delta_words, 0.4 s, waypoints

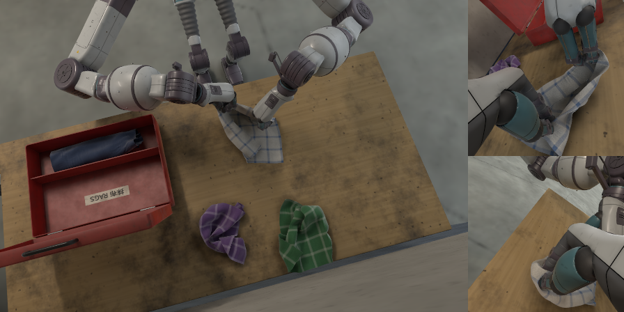R -84 1133 537, 0 100 0, 98 0 22, 0, tips 20 52 153, 29 65 155, 5 61 155. L 68 1151 491, 2 100 3, 68 -3 73, 0, tips 20 -47 154, 31 -62 155, 5 -60 154. Base. Camera 2020, -3 96 29, 100 4 0

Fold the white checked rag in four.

R right 3 up 9 near 8 cw 4t506534485i499477489m502489494 L right 7 up 10 near 2 tipnear 1 ccw 3t505465485i498523490m502510494 B500500500
